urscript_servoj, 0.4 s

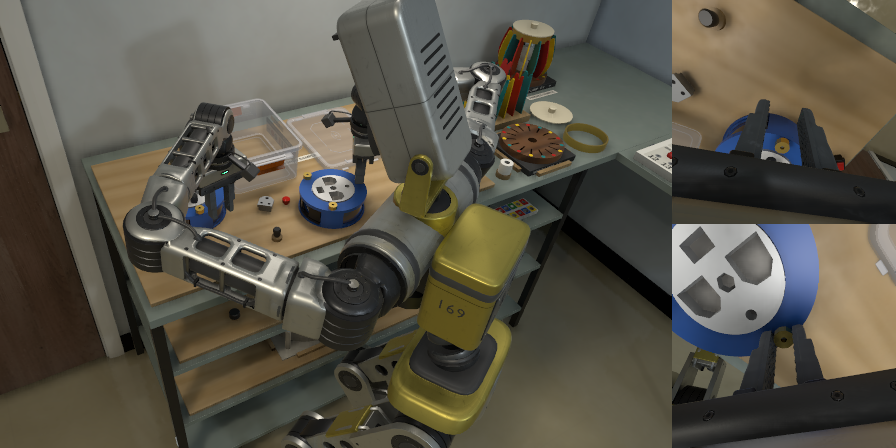R joints 108 79 -102 136 -83 92 27, 296 -280 905, 0 0 -100, 50 -87 0, 18. L joints 96 17 -88 87 96 -94 -124, 454 28 933, 0 0 -100, 25 97 0, 30. Torso joints 331. Base. Camera -172 693 1705, 35 -66 -66, -85 -52 7
servoj([1.8891, 1.3802, -1.7842, 2.3794, -1.4559, 1.5986, 0.4701]) # right
rq_move(213) # right
servoj([1.6842, 0.2995, -1.5343, 1.5204, 1.6752, -1.6457, -2.1684]) # left
rq_move(186) # left
set_torso([0.331])
set_base([0.000, 0.000, 0.0000])

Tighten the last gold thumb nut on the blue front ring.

servoj([1.9065, 1.3727, -1.8073, 2.3791, -1.4619, 1.5962, 1.4160]) # right
rq_move(255) # right
servoj([1.6844, 0.2991, -1.5341, 1.5196, 1.6755, -1.6461, -2.1686]) # left
set_base([0.000, 0.000, 0.0001])
